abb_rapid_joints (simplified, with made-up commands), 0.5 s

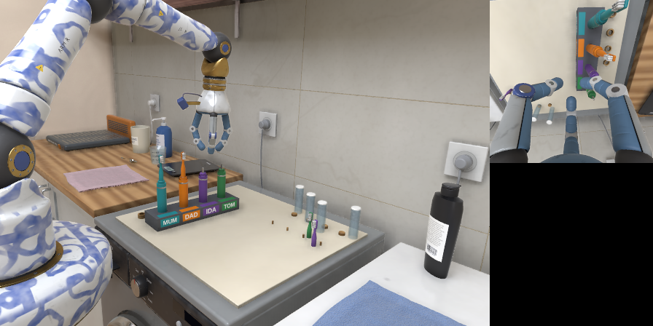R joints -34 36 -34 80 23 73 -57, 561 125 225, -4 4 -100, 57 82 1, 32, tips 0 -24 147, 21 12 147, -21 12 147. Torso joints 586. Base. Camera -27 -634 441, 66 70 -26, 73 -68 3
MoveAbsJ [-34.5,35.8,-33.9,79.8,22.7,72.7,-57.2], v10, fine, tool0;
g_MoveTo 31.6;
Set_thumb [0.0,-23.5,146.6];
Set_index [20.8,12.1,146.8];
Set_middle [-20.7,11.8,146.7];
Set_torso [586.0];
Set_base [0.0,0.0,0.0];

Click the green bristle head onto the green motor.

MoveAbsJ [-21.3,45.4,-35.5,71.6,27.4,70.8,-51.1], v300, fine, tool0;
g_MoveTo 31.5;
Set_thumb [0.0,-24.1,145.7];
Set_index [20.5,12.1,146.0];
Set_middle [-20.6,11.8,146.8];
Set_base [0.0,0.1,0.0];
